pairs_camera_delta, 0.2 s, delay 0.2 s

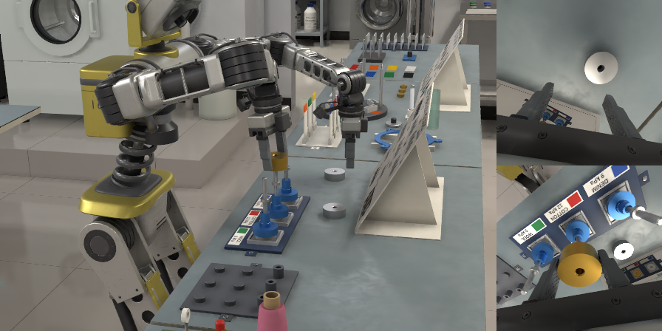R 63 -10 1859, 14 96 25, 56 -28 78, 56. L 271 -18 2143, 2 95 33, 7 -33 94, 76. Base. Camera 1567, -2 -95 -32

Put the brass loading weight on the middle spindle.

R: position x=+1 y=+27 z=+9 rotation rx=+0.0 ry=+0.1 rz=+0.0 grip=-12 | L: position x=+0 y=+0 z=+0 | base forward=+0 left=+0 turn_left=+0.0
